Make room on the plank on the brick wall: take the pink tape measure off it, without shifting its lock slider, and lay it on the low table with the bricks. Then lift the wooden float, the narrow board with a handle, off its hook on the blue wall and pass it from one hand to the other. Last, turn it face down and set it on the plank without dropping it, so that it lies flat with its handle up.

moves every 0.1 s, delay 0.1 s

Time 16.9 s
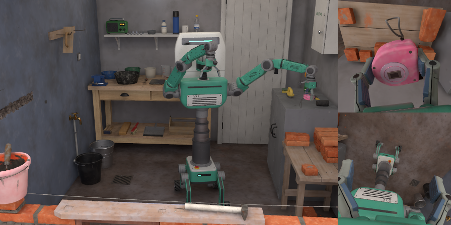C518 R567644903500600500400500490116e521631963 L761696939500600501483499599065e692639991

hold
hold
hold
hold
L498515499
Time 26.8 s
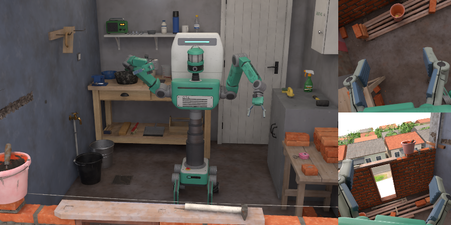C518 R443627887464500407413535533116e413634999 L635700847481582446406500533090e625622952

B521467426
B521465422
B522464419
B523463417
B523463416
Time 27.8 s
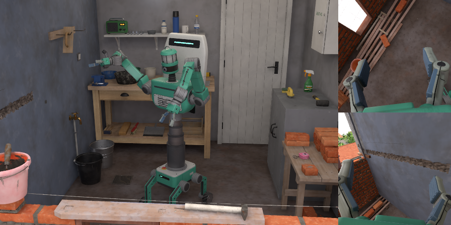C518 R344627961418500443446535577116e387634999 L480701820454582466440500580090e531622913

B522463417
B522464420
B521466423
B520468426
B519470430
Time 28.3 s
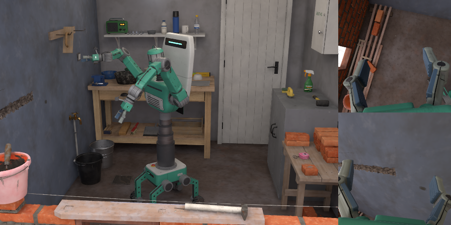C518 R314627999405500470472536589116e391634999 L402700843446582481467500594090e479622916

B518471435
B517473440
B516476445
B514479451
B512482457
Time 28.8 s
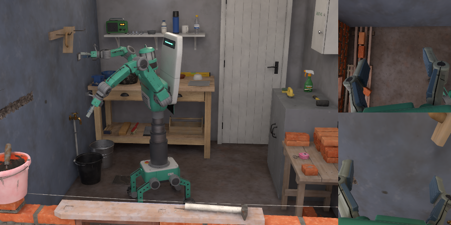C518 R304627999400500495495536593116e403634999 L344700879443582495492500600090e435622932

B510484463
B509487470
B507490478
B504494485
B502497492
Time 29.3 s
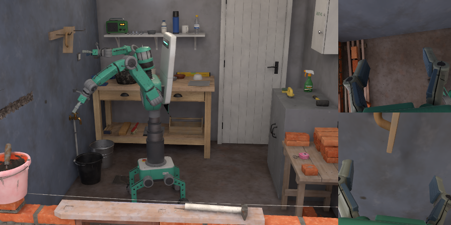C518 R304627999400500506505536593116e410634999 L323700899443582501503501600090e421622939

hold
hold
hold
hold
hold
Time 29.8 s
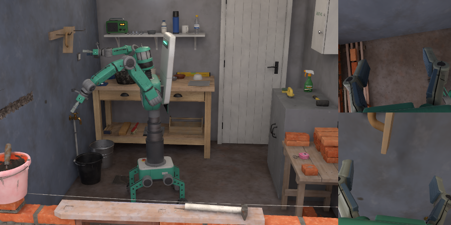C518 R304627999400500507507535593116e411634999 L321700901443582502504500600090e419622941

R488492497500501500474e484503493
R473486493500502500460e474501482
R460484491501503500460e472497472
R457483491501502501460
R461486494501501501460
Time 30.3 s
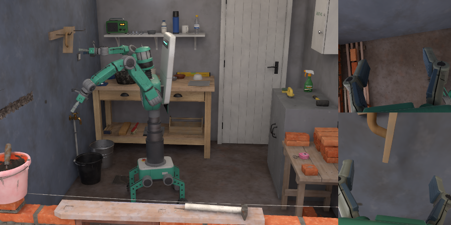C518 R294623999400501510509535593109e403634999 L321700901443582502504500600090e419622941

R466490498500501501464 L502498499
R469495501
R470497503
R474498504
R481498503
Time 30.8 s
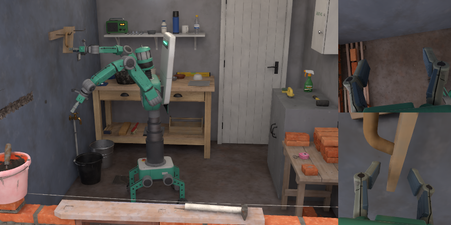C518 R274619999401500512511535593050e393634999 L321700901443582502504500600090e419622941

R491498502
hold
hold
hold
hold
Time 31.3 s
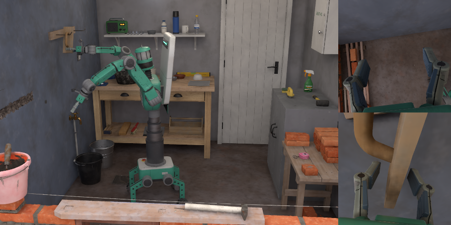C518 R268619999401500511511535593050e390635999 L321700901443582502504500600090e419622941

hold
R502499500500500500460
R502499500500500500460
R502498500500500500460
hold
R501498500500500500460
R501498500500500500474
hold
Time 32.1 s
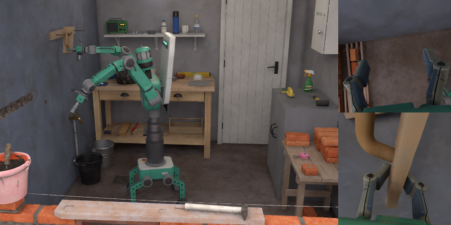C518 R268619999401500511511535593017e390635999 L321700901443582502504500600090e419622941

hold
R502495502 L499493507500501501500
R503488503 L494483519501504503500
R505479505 L490472532502507505504
R508474505 L488465540503508507500
R518477503 L488462544504509508506
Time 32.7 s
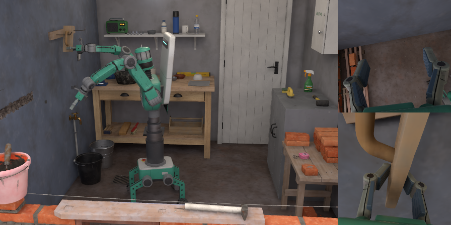C518 R269614999401500511511535593017e391633999 L317693910439579508511499599090e423620943

R533486500501500501500e514495513 L489462545504509508500
R546493497 L491461545503510508503
R554496496 L494461546503510508500e507495509
R553500491500499500500 L497462546503509508503
R546505483500496500500e516499515 L499462546504509507500
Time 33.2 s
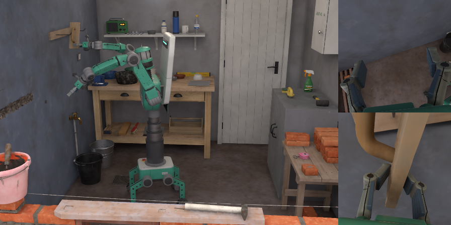C518 R286610999401499511510535593017e401630999 L312675932432570522526496596098e428616946

R535512472500492499500e504504512 L501462545504510507503
R524519459500487499500e495506506 L503463545503510508500
R517525449501484500500e490506500 L507463544503509508500
R515528445501482500500 L510462544504509508500
R515527444500481500500 L513462543504510508505
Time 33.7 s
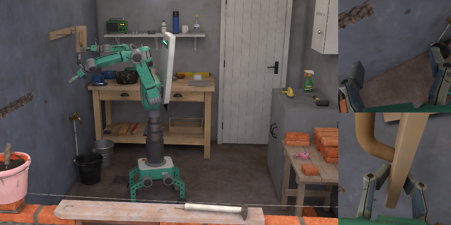C518 R303618999400499494494535594017e404631999 L313656956428559537543495590104e436613951

R514527444500481500500 L516462542504510508500
R513526448500483500500 L517466538503509506503e513500481
R512522455500485500500 L517470533503508506500e510504463
R511519459500486500500 L516472527503507506500e506507461
R512520456501486500500 L519469528503507506500e504507467
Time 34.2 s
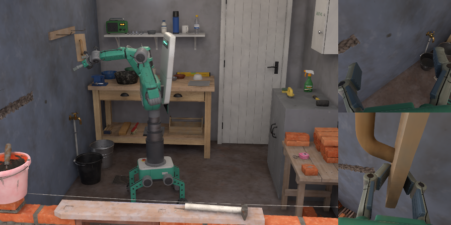C518 R309632999407499464466535587017e396634999 L321638978429548552557497582112e445611944

R513524451500484500500 L524465533503509507504e503507473
R514526447500482500500 L523466536503509507500e501505483
R514528447500482500500 L517473535503508506500e497503495
R513525452500483500500 L505485530502505504500
R511520461500486500500 L494497522
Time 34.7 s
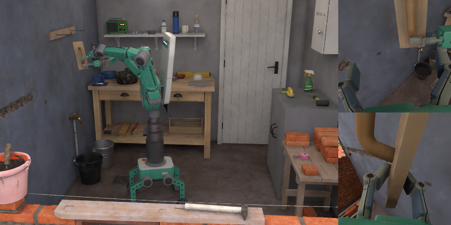C518 R316647999423500436440535572017e381642999 L331621997432536564569500572116e447613934

R508511476500491500500 L491503514501501501500
R504503490
hold
hold
hold
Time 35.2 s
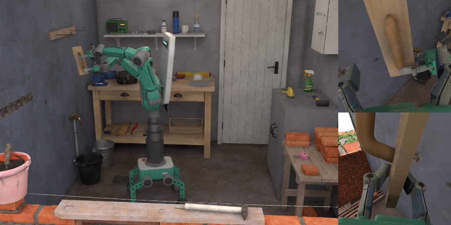C518 R318652999430500428433535565017e378645999 L328622999433534566570500572116e444614935

hold
hold
R500499501
hold
hold
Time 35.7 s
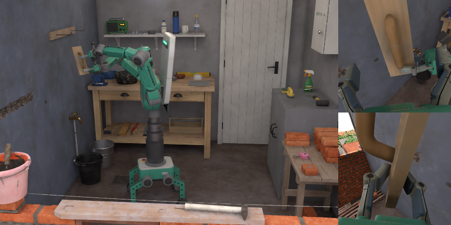C518 R318652999430500428433535566017e378645999 L328622999433534566570500571116e444614935

hold
hold
L492504509
L481510519500500499500
L474515526
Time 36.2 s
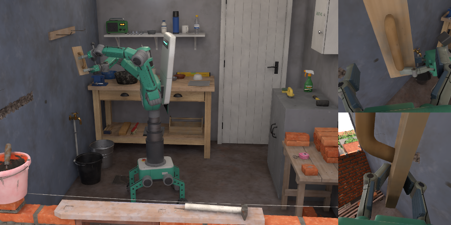C518 R318652999430500428433535566017e378645999 L326623999433535566570500571116e442614936

L474515527
L478512524
L483508520
L487506515
L490505510500500501460
